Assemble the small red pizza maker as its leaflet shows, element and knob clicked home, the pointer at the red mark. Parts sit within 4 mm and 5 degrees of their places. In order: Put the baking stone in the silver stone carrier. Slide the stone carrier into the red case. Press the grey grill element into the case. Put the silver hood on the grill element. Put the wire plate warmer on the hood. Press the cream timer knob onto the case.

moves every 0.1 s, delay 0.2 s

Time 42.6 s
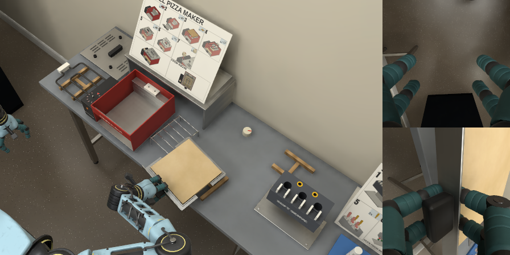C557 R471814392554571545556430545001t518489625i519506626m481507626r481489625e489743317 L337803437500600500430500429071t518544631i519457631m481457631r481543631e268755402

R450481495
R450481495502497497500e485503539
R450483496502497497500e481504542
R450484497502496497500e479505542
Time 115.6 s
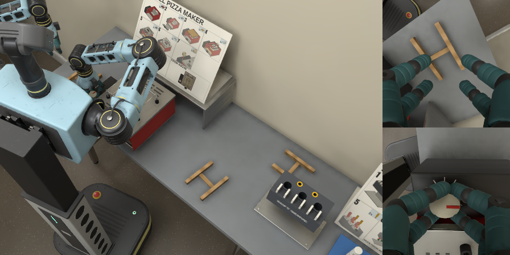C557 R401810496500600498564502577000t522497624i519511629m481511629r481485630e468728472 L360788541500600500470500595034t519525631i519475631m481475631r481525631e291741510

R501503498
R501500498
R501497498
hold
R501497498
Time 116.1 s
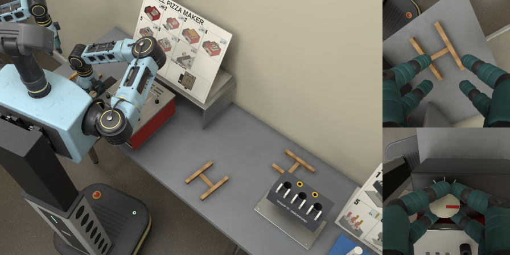C557 R401810496500600497564502577000t522497624i519511628m481511629r481485630e468728472 L360788542500600500470500595034t519525631i519475631m481475631r481525631e291741510

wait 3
R501498498t497517488i500460466m500460466r500545462
Rt497511494i500469479m500469479r500536476
Rt497494503i500492496m500492496r500513494
Rt497481506i500511502m500511502r500493500
Rt497478506i500514502m500514502r500491500
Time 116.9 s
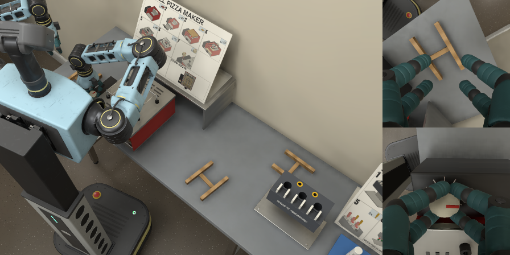C557 R401810496500600497564502577000t522496625i519511629m481511629r481484630e468728472 L360788542500600500470500595034t519525631i519475631m481475631r481525631e291741510

Rt497476505i500516502m500515502r500491500
Rt497481503i500510501r500493500
Rt498495501i500503501m500503501r500498501
R500499499t499503500m500499500r500501500
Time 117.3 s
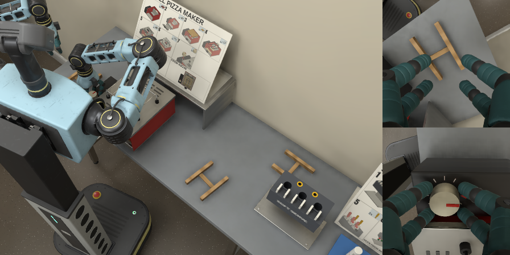C557 R401809495500600497564502577037t519472631i519525631m481525631r481475631e469728472 L360788541500600500470500595034t519525631i519475631m481475631r481525631e291741510

R500492499
R500482500t501505500i500499500
R500470501r500501500
R499461503
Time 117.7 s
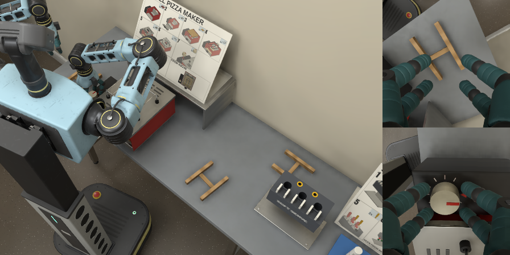C557 R401808496500600497564502577035t518474631i519525631m481525631r481475631e469727472 L360788542500600500470500595034t519525631i519475631m481475631r481525631e291741510

R497457512499500499500
R494456523
R492458532
R491459536500500500500e478488504
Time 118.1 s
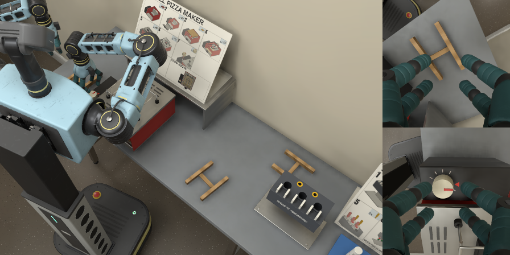C557 R400792500501600497564502577033t519476632i519525631m481525631r481476631e468722471 L360788541500600500470500595034t519525631i519475631m481475631r481525631e291741510

R491462535
R492465531
R494473523
R496482515
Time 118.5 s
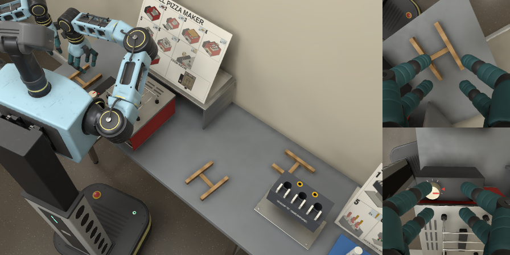C557 R397778513501600496564503577033t519476632i519525631m481525631r481476631e460718472 L360788542500600500470500595034t519525631i519475631m481475631r481525631e291741510

R498491507
R499496502
hold
hold
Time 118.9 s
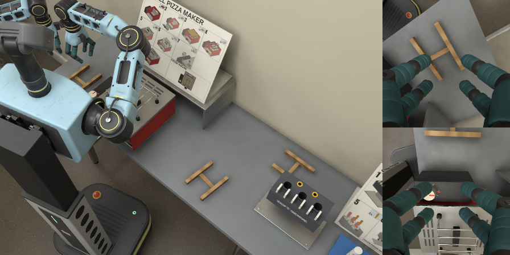C557 R395774517501600496564502577033t519476632i519525631m481525631r481476631e457717473 L360788542500600500470500595034t519525631i519475631m481475631r481525631e291741510

hold
hold
hold
hold
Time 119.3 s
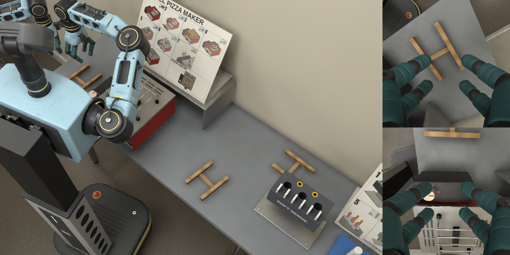C557 R395774517501600497564502577033t519476632i519525631m481525631r481476631e456717473 L360788541500600500470500595034t519525631i519475631m481475631r481525631e291741510

hold
hold
hold
hold
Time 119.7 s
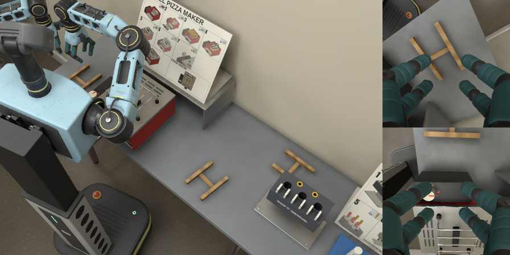C557 R395774517501600497564502577033t519476632i519525631m481525631r481476631e457717473 L360788541500600500470500595034t519525631i519475631m481475631r481525631e291741510

done
